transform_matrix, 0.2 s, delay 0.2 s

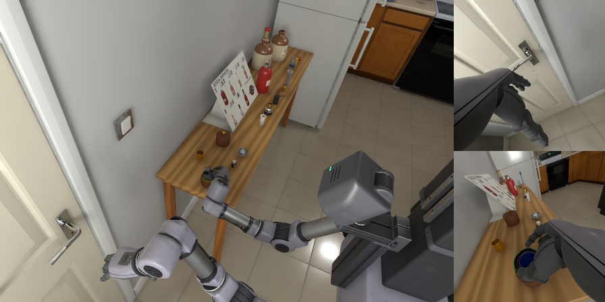R 605 -417 855, 68 -35 -64, -52 -85 -9, 29, tips 15 16 124, 23 77 126, 5 44 71, -11 40 64, -27 38 57. L 628 148 1062, 0 0 -100, -100 0 0, 96, tips 15 12 123, 26 -105 124, 5 -106 125, -16 -106 122, -40 -102 103. Base. Camera 352 398 1892, 16 -68 -72, -94 -32 9
right matrix: 0.513 -0.521 0.682 0.605 -0.400 -0.848 -0.347 -0.417 0.760 -0.095 -0.643 0.855; gripper: 0.029; thumb: 0.015 0.016 0.124; index: 0.023 0.077 0.126; middle: 0.005 0.044 0.071; ring: -0.011 0.040 0.064; little: -0.027 0.038 0.057
left matrix: 0.000 -1.000 0.000 0.628 -1.000 0.000 0.000 0.148 0.000 0.000 -1.000 1.062; gripper: 0.096; thumb: 0.015 0.012 0.123; index: 0.026 -0.105 0.124; middle: 0.005 -0.106 0.125; ring: -0.016 -0.106 0.122; little: -0.040 -0.102 0.103
base: 0.000 0.000 0.000

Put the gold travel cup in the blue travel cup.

right matrix: 0.513 -0.521 0.682 0.605 -0.400 -0.848 -0.347 -0.417 0.760 -0.095 -0.644 0.857; gripper: 0.030; index: 0.023 0.076 0.126; middle: 0.005 0.044 0.074; ring: -0.011 0.040 0.065; little: -0.027 0.037 0.059
left matrix: 0.000 -1.000 0.000 0.628 -1.000 0.000 0.000 0.148 0.000 0.000 -1.000 1.061
